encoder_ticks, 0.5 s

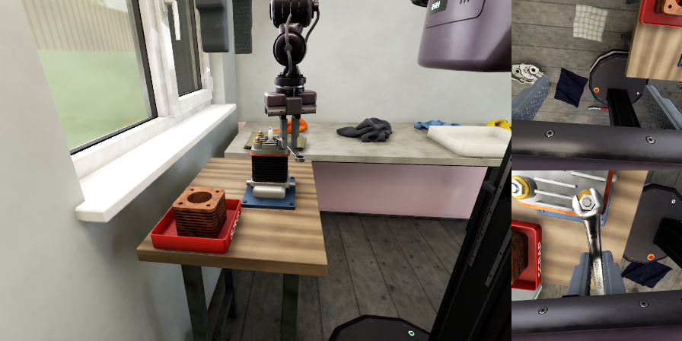R joints 104 30 -120 118 -65 2 70, 377 -104 190, -2 -1 -100, -96 -27 2, 13. L joints 143 45 -129 114 -78 33 150, 432 228 399, 0 0 -100, 0 -100 0, 110. Torso joints 838. Base. Camera 369 512 383, 14 -91 -40, -99 -14 -2
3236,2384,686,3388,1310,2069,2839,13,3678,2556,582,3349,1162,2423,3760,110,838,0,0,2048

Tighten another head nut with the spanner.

3212,2380,713,3318,1291,2071,3046,0,3675,2552,582,3343,1164,2424,3758,110,838,0,0,2048
